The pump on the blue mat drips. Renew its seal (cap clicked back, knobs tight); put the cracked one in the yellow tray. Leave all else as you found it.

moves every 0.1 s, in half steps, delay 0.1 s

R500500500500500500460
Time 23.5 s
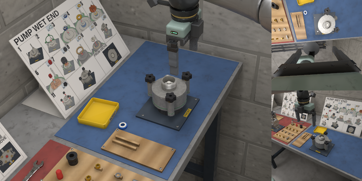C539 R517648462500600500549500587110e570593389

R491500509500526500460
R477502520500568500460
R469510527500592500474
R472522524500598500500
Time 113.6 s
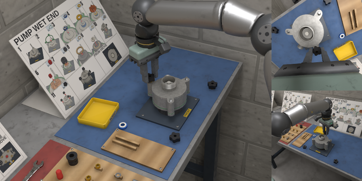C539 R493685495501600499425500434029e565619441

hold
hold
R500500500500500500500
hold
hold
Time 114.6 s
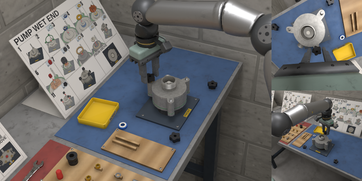C539 R493685495501600499427500432038e565619442

R500500500500512500500
R501500503502554501500
R501500503502592501500
R502500501500606500500
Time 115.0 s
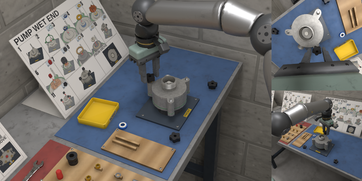C539 R493685495500600500415500447038e564619441

R500500500500608500500
R499500502500608500500
R500500500500608500500
R500500500500608500500
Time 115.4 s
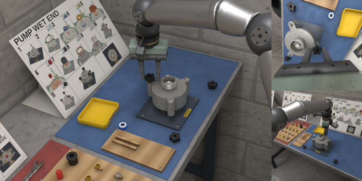C539 R493686495500600500403500526038e561616436

R498498499500608500500
R500500500500608500500
R500500500500608500500e488496489
R500500500498608499500
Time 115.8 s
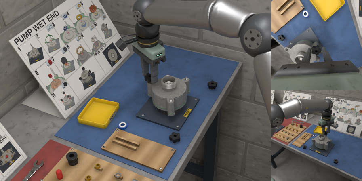C539 R493686495499600500455500589038e557613432

R502500501498610499500
R498500499501610498500
R500500500501608498500
R500500500500608500500
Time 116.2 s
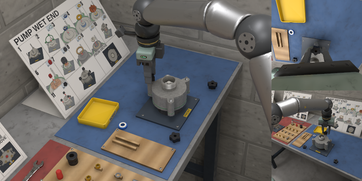C539 R493686495500600500536500593038e553613429

R501498498500608500500
R500500500500608500500
R499500502500608500500
R500500500500608500500
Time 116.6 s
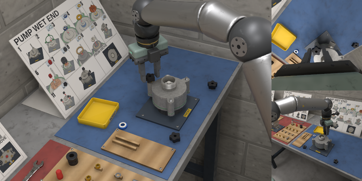C539 R493685495500600500593500536038e549612426

R500500500500608500500
R500500500500608500500e490498493
R500500500500608500500
R502502501500608500500
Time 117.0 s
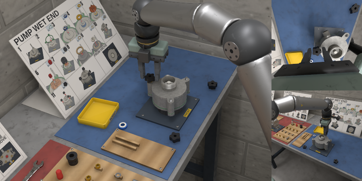C539 R493685495500600500589500454038e546612423

R498500499500598500500
R500500500500558500500
R500500500500518500500
hold
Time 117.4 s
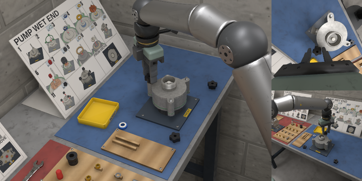C539 R493685495500600500542500409038e543612421

R500500500500500500463
hold
hold
hold
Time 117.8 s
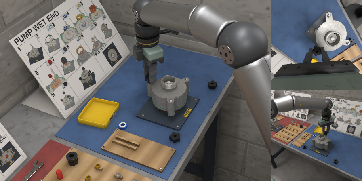C539 R493685495500600499541499409029e543612421

R499500502500490500500
R499500502500452500500
R499500502500416500500
R499500502500400500500
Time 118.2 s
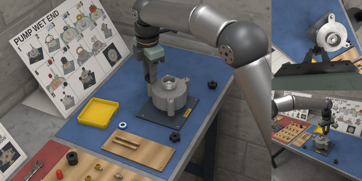C539 R493685495500600499554499416029e544612422

R499500502500398500500
R501500503499400502500
R502500501499400502500
R502500501500398500500
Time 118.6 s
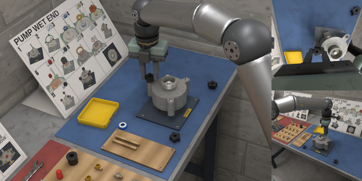C539 R493685495500600500598500478029e546612424

R502500501500398500500
R502500501499400502500e523502516
R504500502499400502500
R504500502499400502500
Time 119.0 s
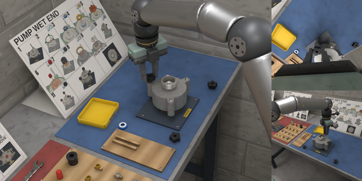C539 R493685495500600500585500553029e550612427

R504500502499400502500
R504500502499400502500
R505500503500400500500
R505500503500400500500
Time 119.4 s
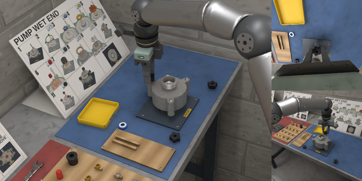C539 R492685495500600500523500597029e553613430

R505500503500400500500
R504500504500400500500
R506500505500398500500e520510522
R506500505500400500500
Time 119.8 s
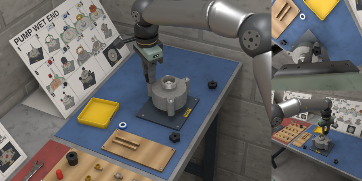C539 R492685495500600500449500586029e557613432

R504500506500400500500
R504500506500400500500
R504500506500400500500
R504500506500400500500
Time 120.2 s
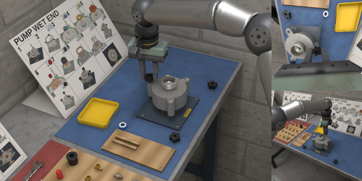C539 R493685494500600500403500525029e561615436

R503500508500400500500
R503500508500400500500
R501500507502410501500e519516521
R501500507502446501500
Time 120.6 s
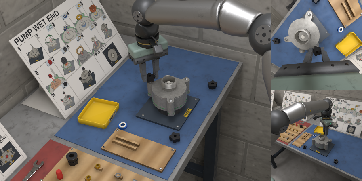C539 R493685494500600499413500450029e564618440

hold
hold
R500500500500500500500
hold
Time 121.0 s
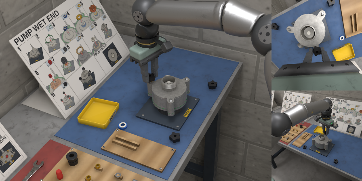C539 R493685494501600499428500431029e565619441

hold
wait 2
R499500502500500500510
R499500502500500500509
hold
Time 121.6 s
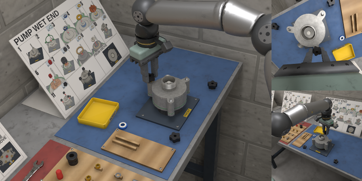C539 R493685495501600499428500430030e565619441

hold
R500500500500522500500
R501502503500566500500
R501500503502598501500
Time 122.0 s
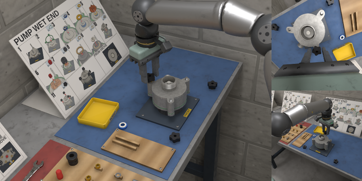C539 R493685495501600499424500435038e565619441

R499498502502608501500
R500500500500608500500
R499500502500608500500
R500500500500608500500
